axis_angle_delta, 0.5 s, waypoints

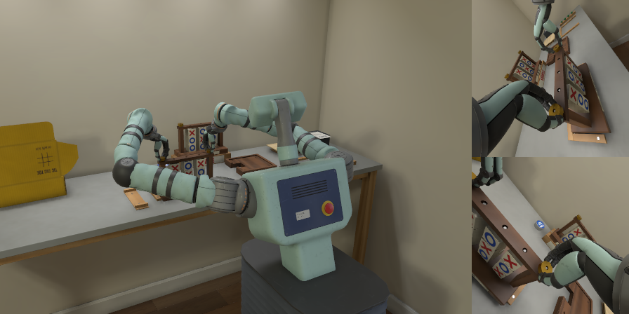R 604 64 970, 1 0 -100, 99 12 1, 19, tips 12 24 104, 18 56 105, 3 55 104. L 601 275 970, 1 -1 -100, -55 84 -1, 19, tips 14 -23 104, 18 -56 105, 3 -54 104. Base. Camera -873 755 1526, 82 -46 -34, -48 -88 2

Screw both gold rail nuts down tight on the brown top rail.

right position: 0.1 -0.1 0.1; rotation: 0.03 0.06 1.00 5.8; gripper: 2.3; thumb: 0.0 -0.2 0.0; index: 0.0 0.2 0.0; middle: 0.0 0.3 0.0
left position: 0.0 -0.1 0.0; rotation: 0.05 0.03 1.00 7.4; gripper: 2.3; thumb: -0.1 0.2 0.0; index: 0.0 -0.1 0.0; middle: 0.0 -0.3 0.0
base: 0.0 0.0 0.0
